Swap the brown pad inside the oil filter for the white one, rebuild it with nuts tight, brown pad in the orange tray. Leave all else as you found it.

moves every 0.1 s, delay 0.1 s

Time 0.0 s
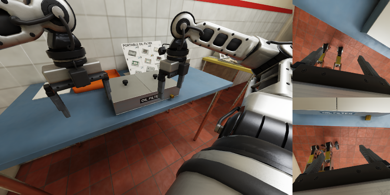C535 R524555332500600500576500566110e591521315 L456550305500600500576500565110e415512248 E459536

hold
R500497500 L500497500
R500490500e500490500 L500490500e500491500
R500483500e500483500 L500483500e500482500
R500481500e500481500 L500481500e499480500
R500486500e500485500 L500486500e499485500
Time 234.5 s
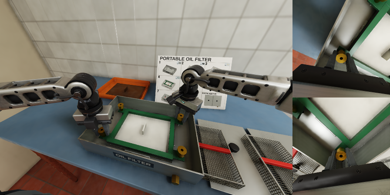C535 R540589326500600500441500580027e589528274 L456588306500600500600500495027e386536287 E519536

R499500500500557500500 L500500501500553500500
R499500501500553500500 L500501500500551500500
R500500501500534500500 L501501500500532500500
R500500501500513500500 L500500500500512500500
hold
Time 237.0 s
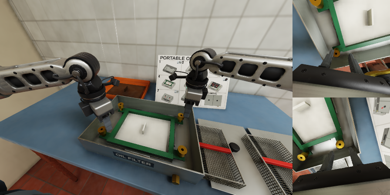C535 R545575324500600500536500593046e592521271 L463575307500600500577500437046e391531293 E519536

R537501486500492500500 L554501500500452500500
R539501486500492500500 L555501500500451500500
R538500485500492500500 L556500499500450500500
R538500485499492500500 L556500500500450499500
R538500486499493500500 L556500500500450499500
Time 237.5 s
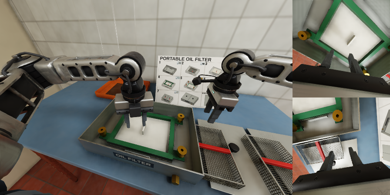C535 R565575316500600500521500598046e607521259 L493575306499600500597501524046e419527314 E519536

R538500486500493500500 L556500500501450499500
R538500485500492500500 L556500500501451499500
R538500486500492500500 L555500500500451499500
R537502486500493500500 L554502501500450499500e550493497
R534504487500493500500 L550503501500452499500e548492493
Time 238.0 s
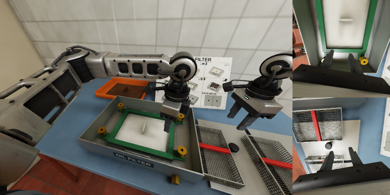C535 R586575308499600500507500600046e617523245 L524575306500600500538501592046e450524319 E519536

R521503492500495499500 L531502500500469500500e528498495
R507501497 L511501501e509499498
R500499500 L500500502501498499500
L499500501
hold
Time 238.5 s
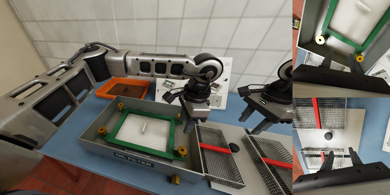C535 R594575305500600500501500600046e621524238 L535575306499600500502500600046e464521317 E519536

B500500499
B500500491
B500500475
L501500500 B500500458
R501500499 L502500499 B500500446
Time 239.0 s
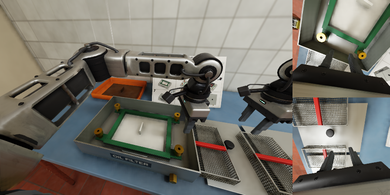C535 R594575305500600500501500600046e620524240 L535575306500600500502500600046e462521316 E519536

R501500499 B500500442
B500500446
B500500457
B500500474
R499500501 L499500501
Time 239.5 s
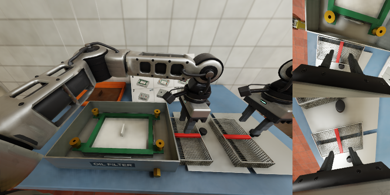C535 R594575305500600501501499600046e620524239 L535576306500600500502500600046e463521317 E519536

R498500501
R499500501499500500500
hold
L500500500
hold
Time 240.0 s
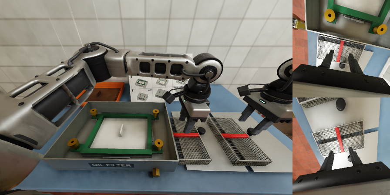C535 R594575305500600500501500600046e621524238 L535576306500600500502500600046e464521317 E519536

hold
R500515500 L500515500
R500530499 L500530500
R501532499 L500532499
R501527500 L500526499
R500524500 L500524500
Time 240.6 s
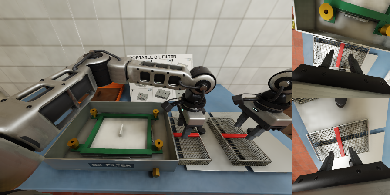C535 R594585305500600500501500600046e621528238 L535585306500600500502500600046e464526318 E519536

R500522500 L500522500
R500513500 L500514500
R500504500
hold
R500500500500500500460 L500499500500499500460
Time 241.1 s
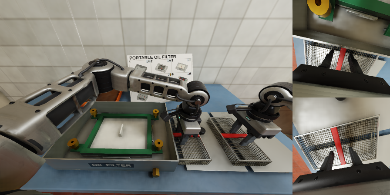C535 R594594305500600500501500600046e621532239 L535594306500600500502500600046e464531318 E519536

R500500500500500500460 L500500500500499500460
R500500500500500500460 L500500500500500500460
R500500500500500500486 L500500500500500500484
R500498500 L500498500
R500491500 L500491500
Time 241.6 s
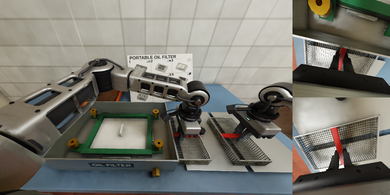C535 R594594305500600500501500600013e621532239 L535594306500600500501500600013e464531318 E519536

R500481500 L500481500
R499469500 L500469500
R499460500 L500461500
R500457500 L500457501
R500460500e498483499 L500460500
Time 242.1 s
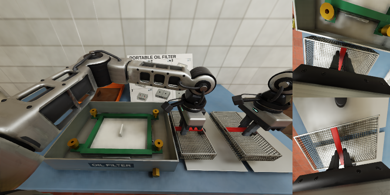C535 R594582305500600500501500600013e621527238 L535582306500600500501500600013e464525317 E519536

R500475500e498487500 L500475500
hold
hold
hold
R478499502 L482499501
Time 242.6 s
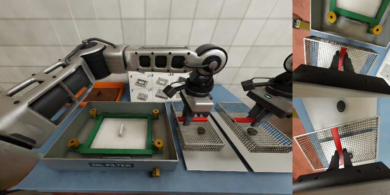C535 R594571305500600500501500600013e620522238 L535571306499600500501500600013e464519316 E519536

R456499504 L463499503
R447499504 L455499504
R449499504 L456500504499501500500
R450500504 L458500503
R449500504 L457500503
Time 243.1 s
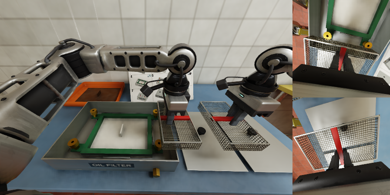C535 R573570307501600500501500600013e615521248 L517570308500600500501500600013e446520318 E519536

R449500504 L456500504e456501493
R450499504 L457500504e456501490
R450499504 L457500503e457503487
R449499504 L457499503
R449500504e466493524 L457499504
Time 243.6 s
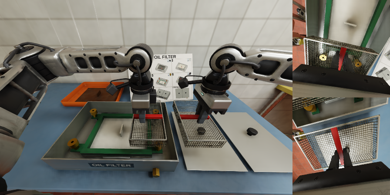C535 R545571309500600500501500600013e601518264 L494571310500600500502500600013e421522314 E519536

R450500504 L458500504500500500500
R450499504 L457500504
R450499504 L457499504
R450500504 L458499504
R450501504501500501500 L458500503
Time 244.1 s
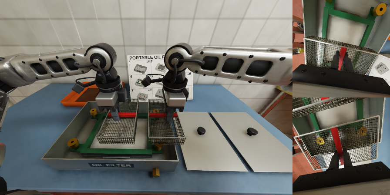C535 R517570311500600499502501600013e580516276 L470571312500600500502500600013e399526301 E519536

R454504503 L461504503
R461510503 L467511503
R477526502 L480527502
R492539501 L493539500
R499535500 L499534500500501500500
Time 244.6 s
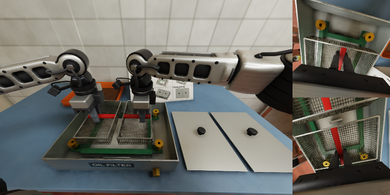C535 R495577313500600500502500600013e561519282 L451577314500600500502500600013e385532286 E519536

R500523500 L500522500
R500511500 L500510499
hold
hold
hold
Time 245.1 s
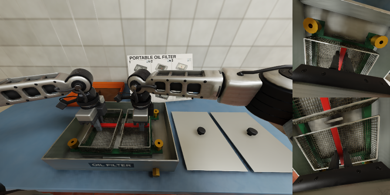C535 R495588313500600500502500600013e560524283 L451588313500600500503500600013e384534285 E519536

R501501500500500500533 L500501501500500500533
hold
R500500500 L501500500
hold
R500491500 L500492500
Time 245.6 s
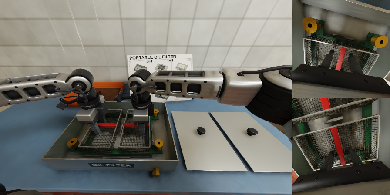C535 R495588313500600500502500600046e560525283 L451588314500600500503500600046e384534285 E519536

R500477500 L500478500
R508470500 L507470500
R522472499 L520471500e515488520
R538481500 L535480500e524486531
R552491500 L547491500e535488539
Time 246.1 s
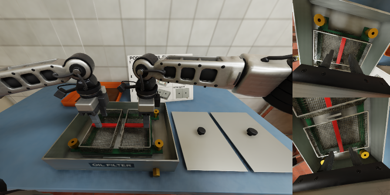C535 R502576313500600500502500600046e565519281 L457576314500600500503500600046e388531289 E519536

R558498500 L553499500499499500500e543491541
R560500500 L555501500e548492538
R559501499 L554501499e548491532
R559501499 L554500499e550493527
R559500499 L554499500
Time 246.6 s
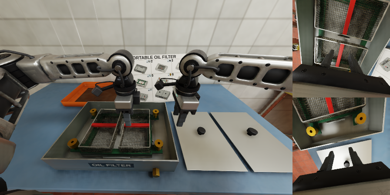C535 R533575313499600500502500600046e590518272 L486575313500600499502501600046e411525310 E519536

R560500500 L554500500
R560500500 L554500500
R559500499 L554500500
R559500499 L554500500
R559500500 L554500500
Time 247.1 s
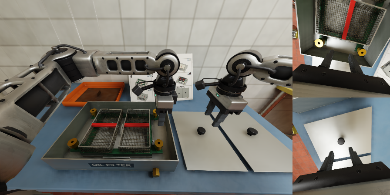C535 R566574312499600500501500600046e609521256 L516574313499600499502501600046e441523319 E519536

R559500500 L554500500
R560500500 L554500500
R560500500 L554500501
R559500500 L554500501
R552507499 L548507501
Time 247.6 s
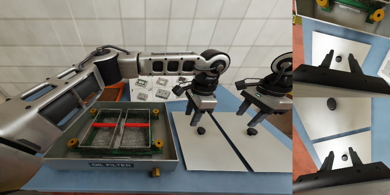C535 R600574312499600500502500600046e618524244 L546574313499600499502501600046e471523315 E519536

R541518499e504505494 L537518501
R526520500 L523520502
R511509501 L509511502
hold
R499499500
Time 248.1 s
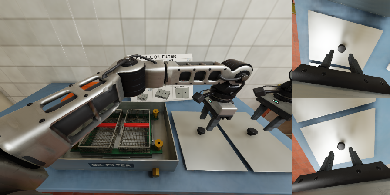C535 R615581312499600500501500600046e620526240 L560581313500600499502501600046e488527307 E519536

hold
hold
R500517500 L500517501
R500534501 L500533501501501500500
R500539501 L501537501
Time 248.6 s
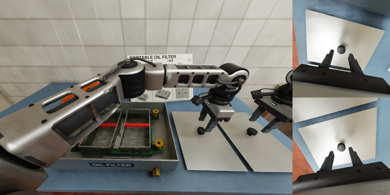C535 R615586312500600500502500600046e620528240 L560586313500600500502500600046e488529308 E519536

R500532500 L500531500
R500518499 L500518500
L500506500
hold
R500499500500500500460 L500499500500500500460
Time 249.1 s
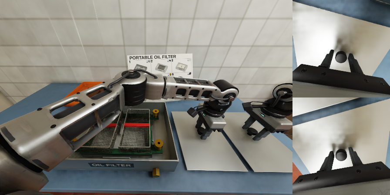C535 R615597312500600500502500600046e620533241 L560597313500600500503500600046e489535308 E519536

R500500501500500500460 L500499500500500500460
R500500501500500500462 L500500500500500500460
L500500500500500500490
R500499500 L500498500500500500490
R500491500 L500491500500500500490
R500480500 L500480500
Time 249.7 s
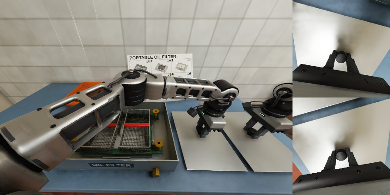C535 R615597312500600500502500600031e620533241 L560596313500600500503500600031e488535308 E519536

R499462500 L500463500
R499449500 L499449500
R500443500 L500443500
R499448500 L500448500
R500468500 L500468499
